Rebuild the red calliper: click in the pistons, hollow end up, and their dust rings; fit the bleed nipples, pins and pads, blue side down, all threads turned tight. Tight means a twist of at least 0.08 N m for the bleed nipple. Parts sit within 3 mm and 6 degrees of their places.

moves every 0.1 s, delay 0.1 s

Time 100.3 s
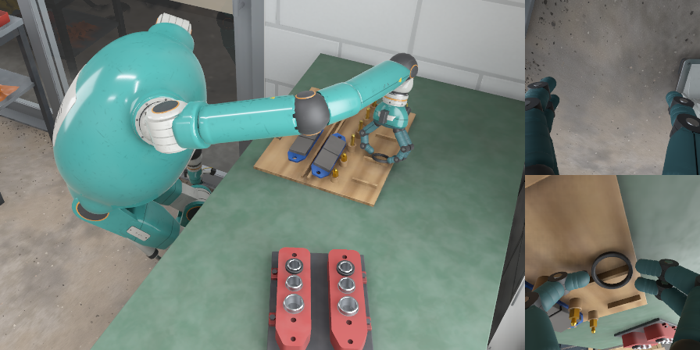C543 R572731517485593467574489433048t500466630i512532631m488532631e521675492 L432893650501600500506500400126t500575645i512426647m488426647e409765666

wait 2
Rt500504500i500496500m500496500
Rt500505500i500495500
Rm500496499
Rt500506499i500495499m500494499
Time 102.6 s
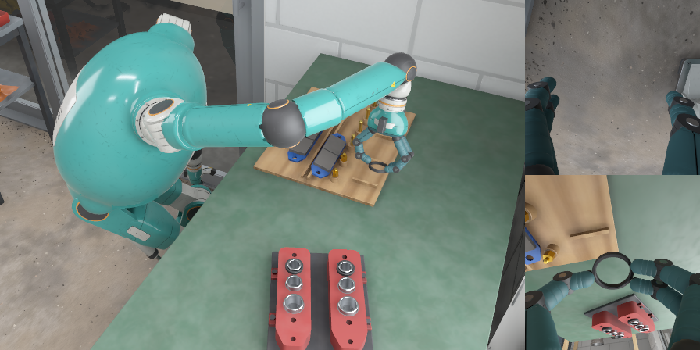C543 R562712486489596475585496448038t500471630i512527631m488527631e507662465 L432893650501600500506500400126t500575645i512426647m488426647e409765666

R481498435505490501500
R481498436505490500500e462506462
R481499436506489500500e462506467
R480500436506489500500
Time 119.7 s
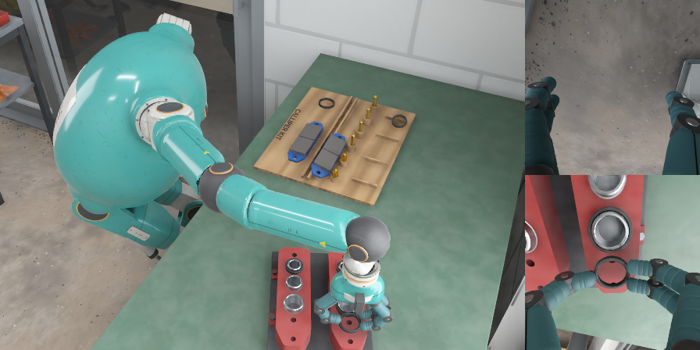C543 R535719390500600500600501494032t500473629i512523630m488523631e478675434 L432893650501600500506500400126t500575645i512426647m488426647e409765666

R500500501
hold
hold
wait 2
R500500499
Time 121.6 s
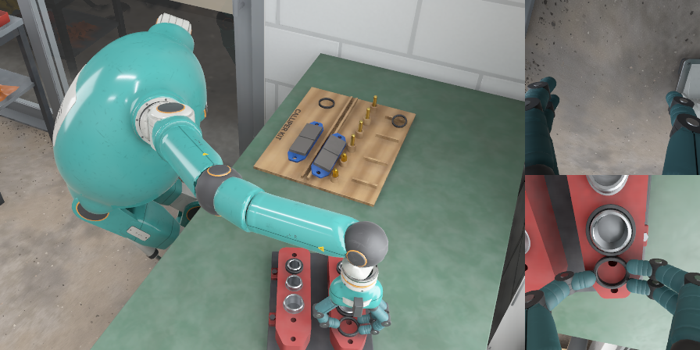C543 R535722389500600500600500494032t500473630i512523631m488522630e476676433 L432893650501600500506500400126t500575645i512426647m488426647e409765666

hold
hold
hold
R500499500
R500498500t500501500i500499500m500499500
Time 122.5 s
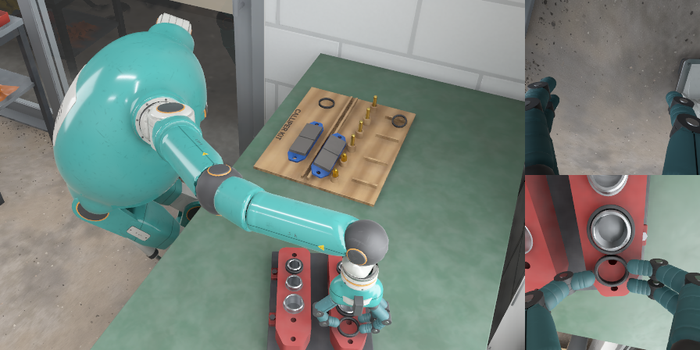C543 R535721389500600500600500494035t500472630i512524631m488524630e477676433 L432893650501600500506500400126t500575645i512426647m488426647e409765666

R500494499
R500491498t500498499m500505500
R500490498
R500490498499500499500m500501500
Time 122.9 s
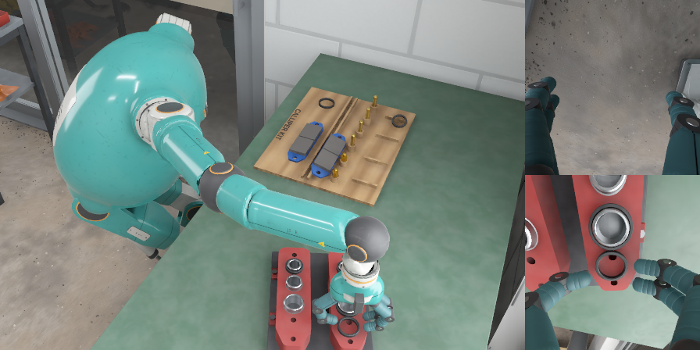C543 R535718389500600500600500494045t500468630i512531631m488530630e478675434 L432893650501600500506500400126t500575645i512426647m488426647e409765666

R499493499
R499497500500500500500
hold
hold
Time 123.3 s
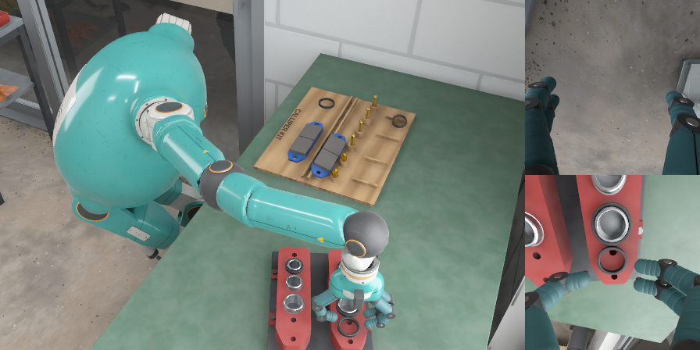C543 R535715389500600500600500494046t500467629i512531631m488531630e478674435 L432893650501600500506500400126t500575645i512426647m488426647e409765666

R500507501
R500512502
R499514501
R500512501
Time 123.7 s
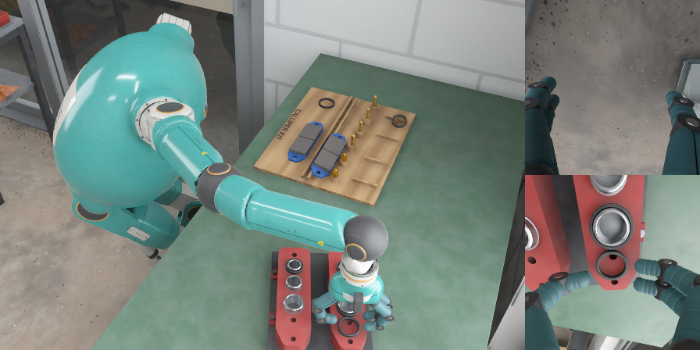C543 R535719389500600500600500494046t500467629i512531631m488531630e477675434 L432893650501600500506500400126t500575645i512426647m488426647e409765666

R500509500
R500506500
R500503500
hold
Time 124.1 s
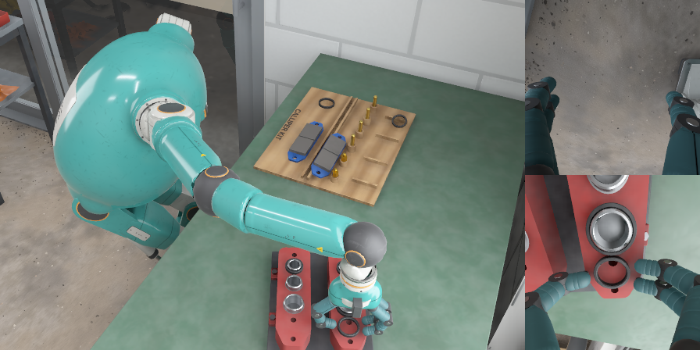C543 R535722389500600500600500494046t500467629i512531631m488531630e475676433 L432893650501600500506500400126t500575645i512426647m488426647e409765666

hold
Rt500503500i500497499m500496500
Rt500504500i500496499m500495500
Rt500507500i500495499m500495500
Ri500495500m500495500
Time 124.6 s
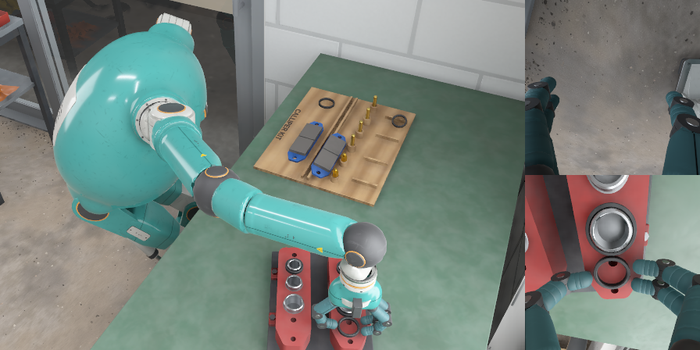C543 R535722389500600500600500494040t500470629i512528630m488527630e475676433 L432893650501600500506500400126t500575645i512426647m488426647e409765666

Ri500495500m500495500
Rt500502500i500495500m500495500
Rt500497500i500498500m500501500
Rt500500499i500499499m500499499
Rt500501499m500498499
Rt500503499i500498499m500497499
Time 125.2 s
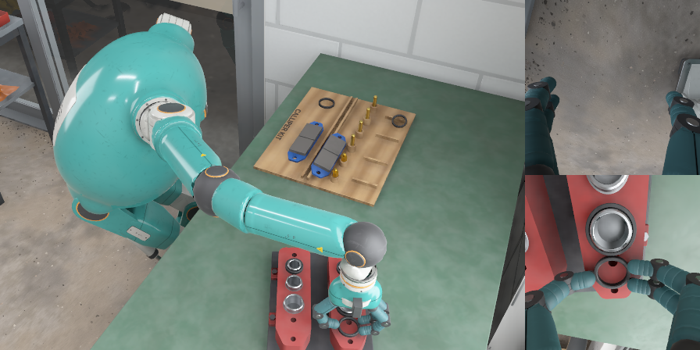C543 R535722389500600500600500494033t500473629i512524630m488523630e475676433 L432893650501600500506500400126t500575645i512426647m488426647e409765666

Rt500502500i500498500m500498500
hold
hold
R500493500
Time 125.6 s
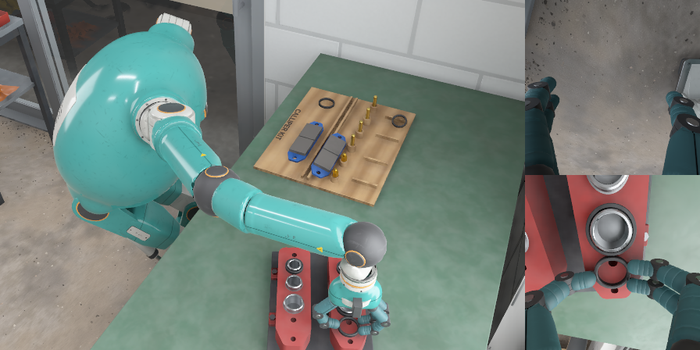C543 R535722389500600500600500494033t500473629i512524630m488523631e475676433 L432893650501600500506500400126t500575645i512426647m488426647e409765666

R500487500m500498499
R500485501
R500488503
R501492513
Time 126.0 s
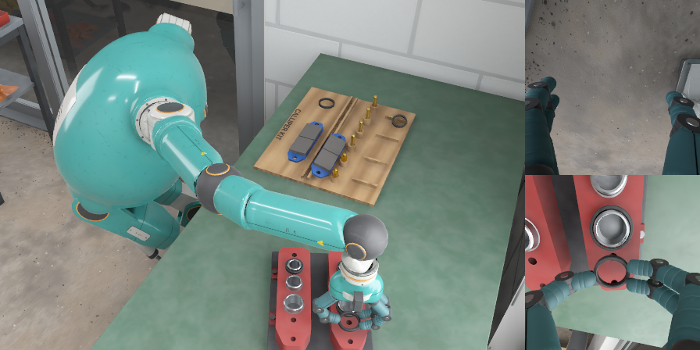C543 R535717390501600500600499494032t500473629i512523631m488522631e477675433 L432893650501600500506500400126t500575645i512426647m488426647e409765666

R502496526t500503499i500498499m500497499
R503498541
R504501549501500501500
R503506541
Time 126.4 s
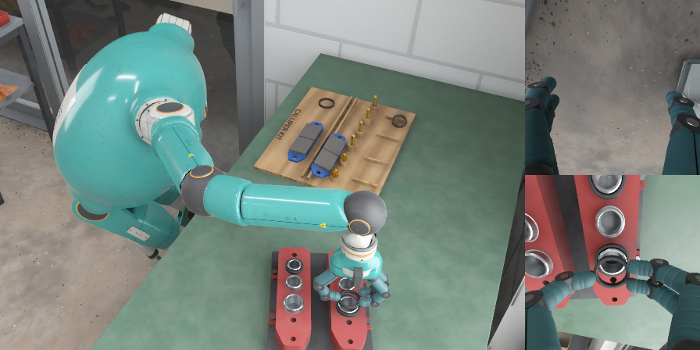C543 R536715403500600499600500494032t500473630i512523630m488522630e470674431 L432893650501600500506500400126t500575645i512426647m488426647e409765666

R502509527i500497499
R500507512
hold
R500500500
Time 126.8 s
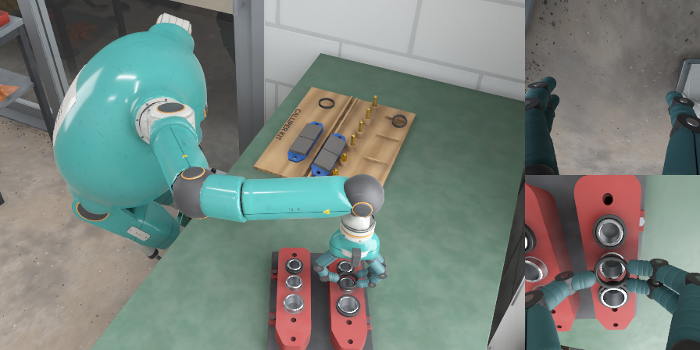C543 R537718413499600500600501494032t500473630i512523630m488522630e466674430 L432893650501600500506500400126t500575645i512426647m488426647e409765666

hold
R500499499
R499495491
R499491480
R499492463500500499500
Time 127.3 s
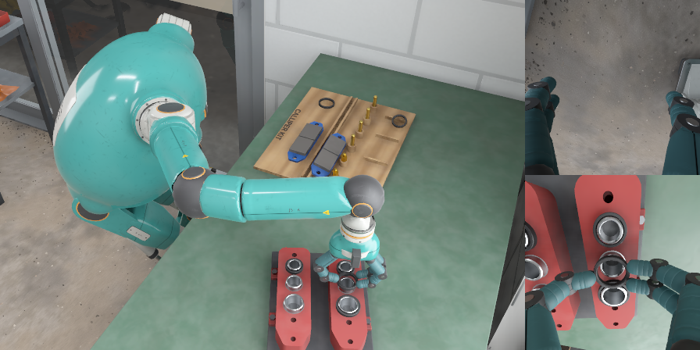C543 R537718412499600500600501494032t500473630i512523630m488522630e467674430 L432893650501600500506500400126t500575645i512426647m488426647e409765666

R498496450
R497501452
R497504464
R498509480
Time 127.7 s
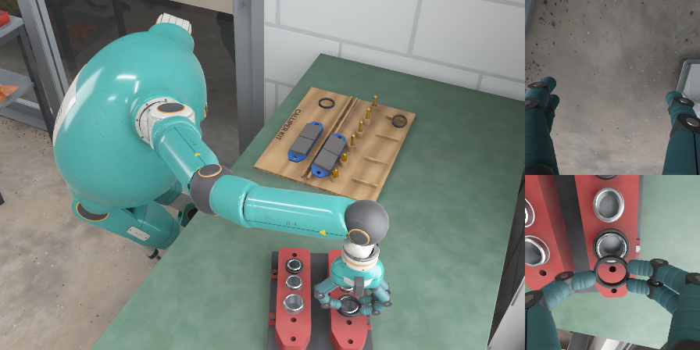C543 R536715393500600501600500494032t500473630i512523630m488522630e475675433 L432893650501600500506500400126t500575645i512426647m488426647e409765666

R499514492
R500510498
R500504499
hold
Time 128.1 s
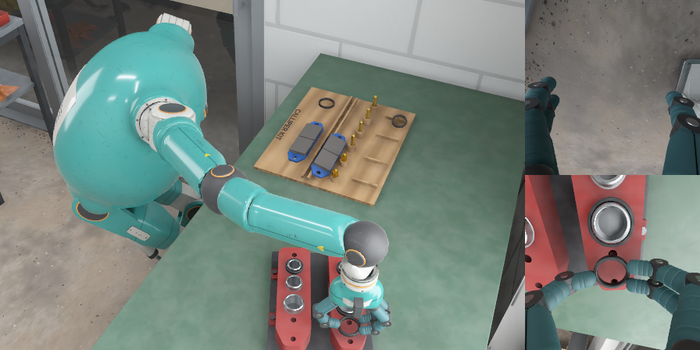C543 R535720388500600501600500494032t500473630i512523630m488522630e479677434 L432893650501600500506500400126t500575645i512426647m488426647e409765666

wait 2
R500501500
R500503500
R500504500
R500504500
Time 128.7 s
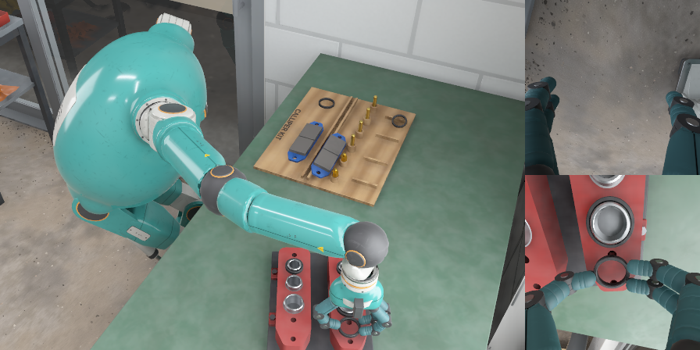C543 R535720388500600500600500494032t500473630i512523630m488522630e478677434 L432893650501600500506500400126t500575645i512426647m488426647e409765666

R500504500
R500504500
R500504500
R500500500
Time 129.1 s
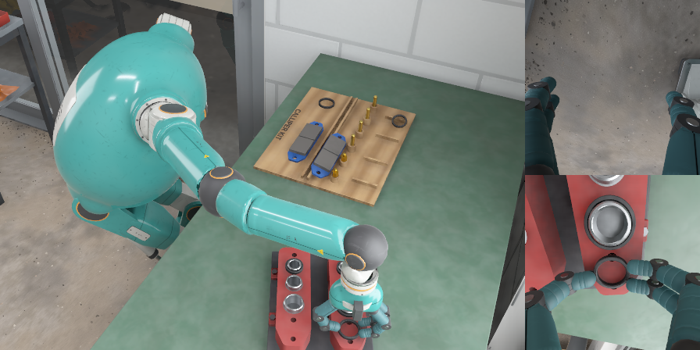C543 R535722388500600500600500494032t500473629i512523630m488522631e478677433 L432893650501600500506500400126t500575645i512426647m488426647e409765666

hold
hold
hold
hold
hold
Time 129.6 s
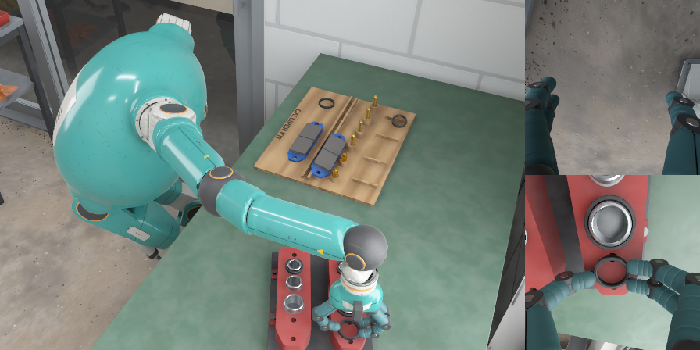C543 R535722388500600500600500494032t500473629i512523630m488522631e478677433 L432893650501600500506500400126t500575645i512426647m488426647e409765666

R500499500i500499500m500498499
R500498500t500501500m500499500
R500497500t500499500i500501500m500501500
R500497500t500497500i500503500m500503500
R500497500t500496500i500504500m500504500
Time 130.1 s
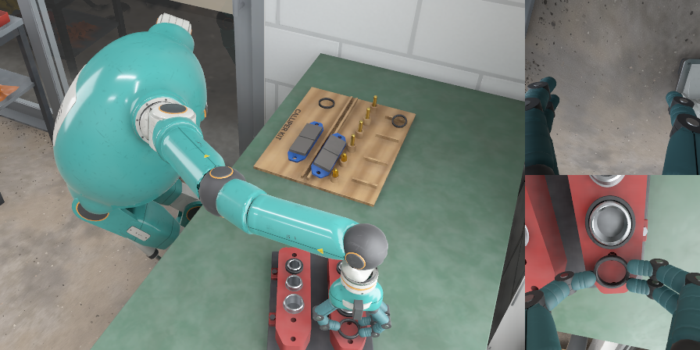C543 R535721388500600500600500494033t500473630i512524631m488523631e478677434 L432893650501600500506500400126t500575645i512426647m488426647e409765666

R500497500t500495500i500507500m500508500
R500495501m500506500
R500491501t500498500
R500489501
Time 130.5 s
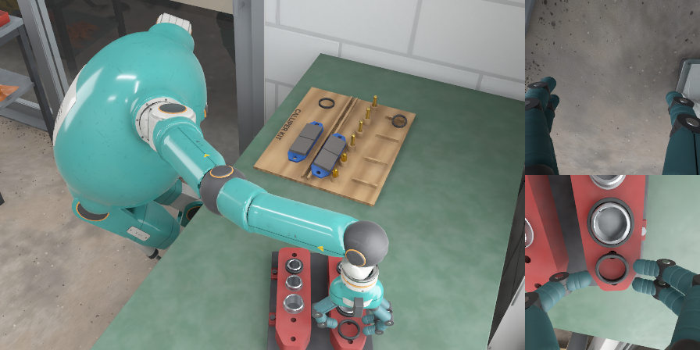C543 R535719388500600500600500494045t500468629i512530631m488530631e478677434 L432893650501600500506500400126t500575645i512426647m488426647e409765666

R500489502
R500493501500500501500
hold
hold
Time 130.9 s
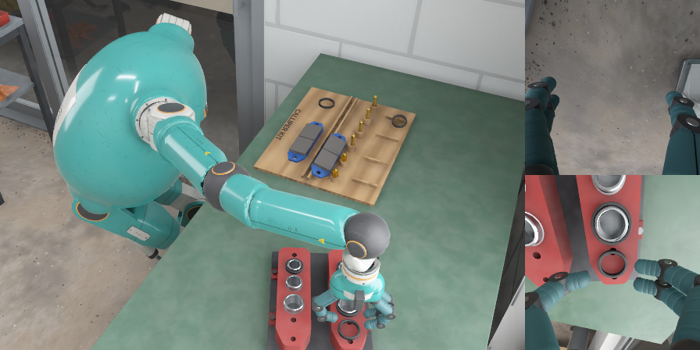C543 R535715388500600500600500494046t500467629i512531631m488531631e480676435 L432893650501600500506500400126t500575645i512426647m488426647e409765666

hold
R500506499
R500512498
R499514498
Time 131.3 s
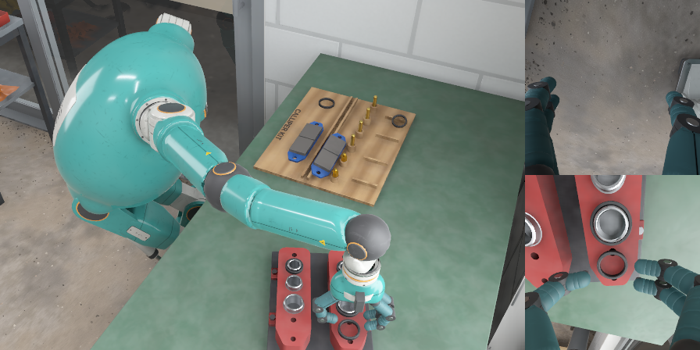C543 R535717388500600500600500494046t500467629i512531631m488531631e480676435 L432893650501600500506500400126t500575645i512426647m488426647e409765666

R499512499499500499500
R500509500
R500506500
hold
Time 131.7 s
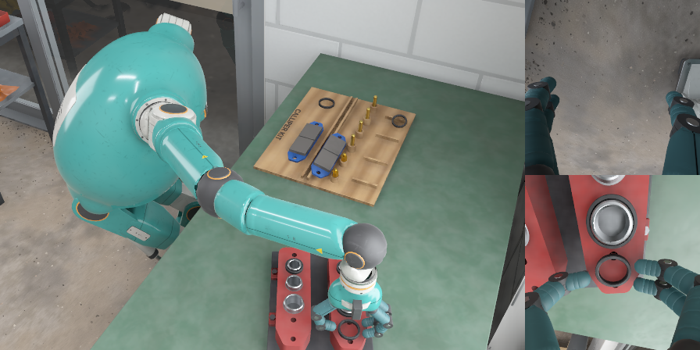C543 R535722388500600499600500494046t500467629i512531631m488531631e477677433 L432893650501600500506500400126t500575645i512426647m488426647e409765666

hold
hold
Rt500504500i500495500m500495500
hold
Rt500505500i500495500m500495500
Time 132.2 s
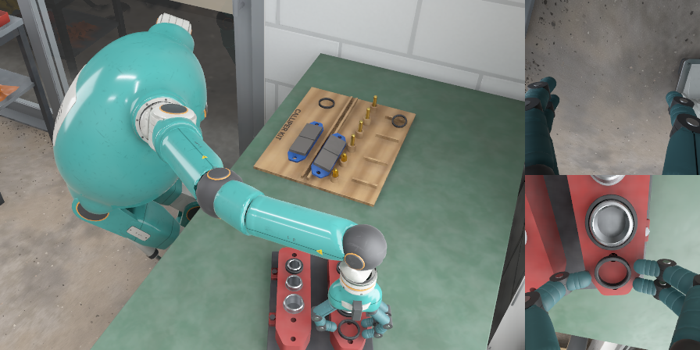C543 R535722388500600499600500494042t500469629i512529631m488528631e477677433 L432893650501600500506500400126t500575645i512426647m488426647e409765666

Rt500505500i500495500m500495500
Rt500504500i500495500m500495500
Rt500503500i500495500m500495500
Rt500498500i500499500m500499500
Rt500501499i500498499m500498499
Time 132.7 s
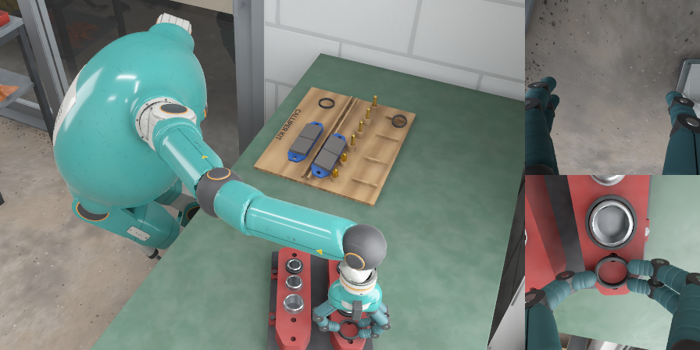C543 R535722388500600499600500494033t500474630i512524631m488523631e477677433 L432893650501600500506500400126t500575645i512426647m488426647e409765666

hold
Rt500504499i500497499m500497499
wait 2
R500493500t500503499
R500486500
R501485502
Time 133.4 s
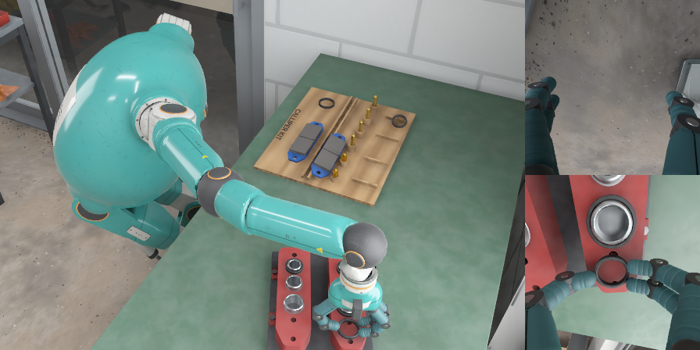C543 R535720388500600499600500494032t500473630i512523631m488522631e477677433 L432893650501600500506500400126t500575645i512426647m488426647e409765666

R501488506
R501492519
R502496532
R503499543501500500500
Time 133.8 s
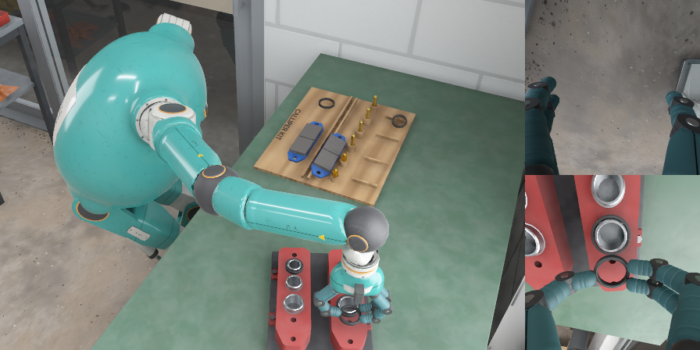C543 R535716393500600499600500494032t500473630i512523631m488522631e476676433 L432893650501600500506500400126t500575645i512426647m488426647e409765666

R504502548
R503506539
R501508525
R501506512
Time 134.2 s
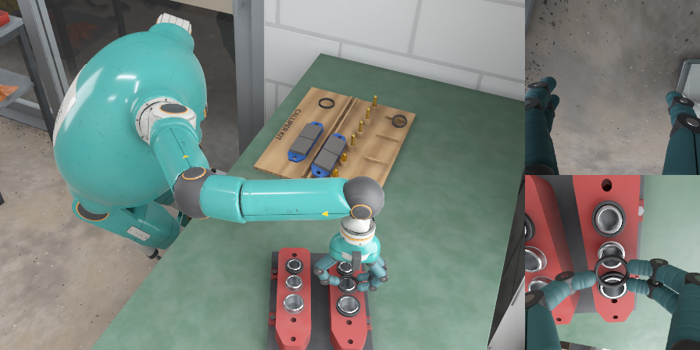C543 R537717411500600499600500494032t500473630i512523631m488522631e467674430 L432893650501600500506500400126t500575645i512426647m488426647e409765666

hold
hold
hold
R500501500
R500502500
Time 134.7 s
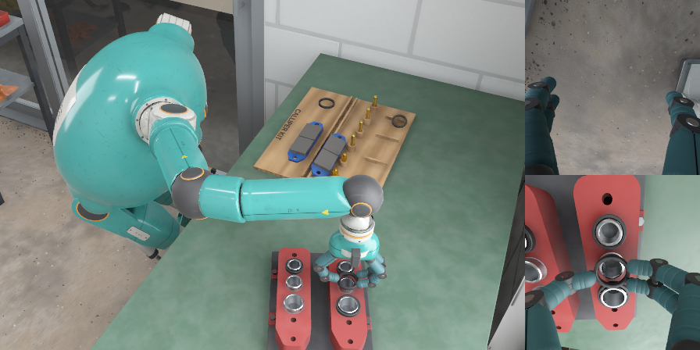C543 R537718413500600500600500494032t500473630i512523631m488522631e466674430 L432893650501600500506500400126t500575645i512426647m488426647e409765666

R499503499
R499504499
R500505500
R501505500
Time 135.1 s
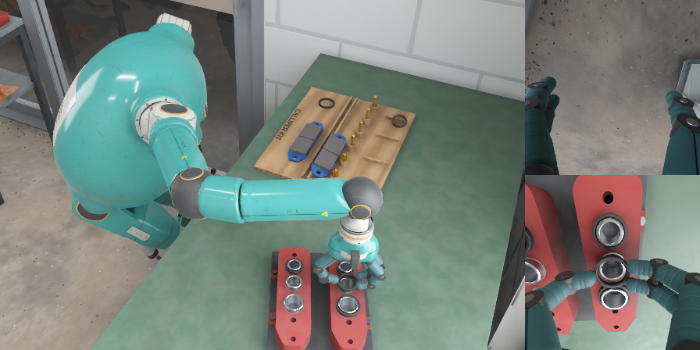C543 R537719412500600500600500494032t500473630i512523631m488522631e465674430 L432893650501600500506500400126t500575645i512426647m488426647e409765666

R500504500
hold
hold
hold
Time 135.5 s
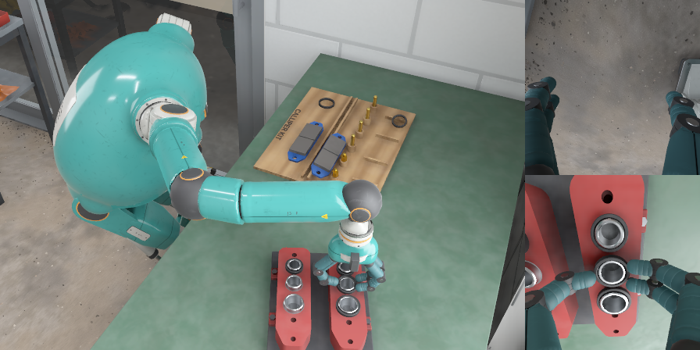C543 R537721412500600500600500494032t500473630i512523631m488522631e465674429 L432893650501600500506500400126t500575645i512426647m488426647e409765666

Rt500502499i500498499m500499499
R499501500t500499500i500499500m500499500
Rt500498500i500502500m500502500
R500501500t500497500i500503500m500503500
R500501500500500501500t500496500i500504500m500505500
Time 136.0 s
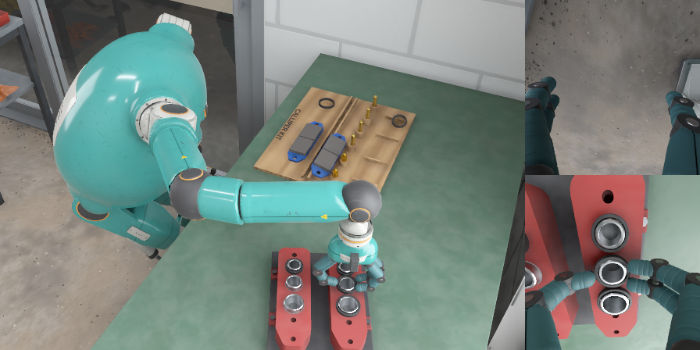C543 R536721412500600500600500494034t500472630i512524631m488523631e465674429 L432893650501600500506500400126t500575645i512426647m488426647e409765666

Rt500496500i500506500m500507500
R500501501t500498500i500504500m500505500
hold
R500500500
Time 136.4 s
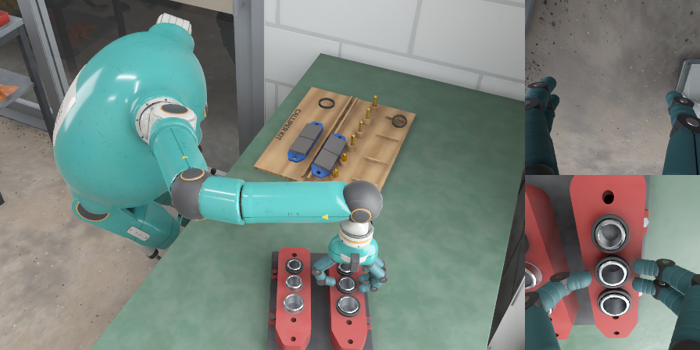C543 R536721413499600500600501494044t500469630i512530631m488530631e465675430 L432893650501600500506500400126t500575645i512426647m488426647e409765666

hold
Rt500502500i500495500m500495500
R500500500
Rt500506500i500494500m500494500
Rt500506500i500494500m500494500
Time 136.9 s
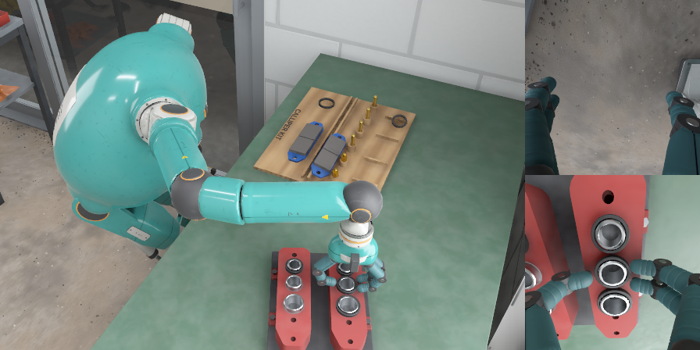C543 R537721413499600500600501494038t500470630i512526631m488526631e465675430 L432893650501600500506500400126t500575645i512426647m488426647e409765666

Ri500494500m500494500
Rt500498500i500499500m500494500
Rt500500498i500497498m500498498
Rt500504497i500495497m500496497
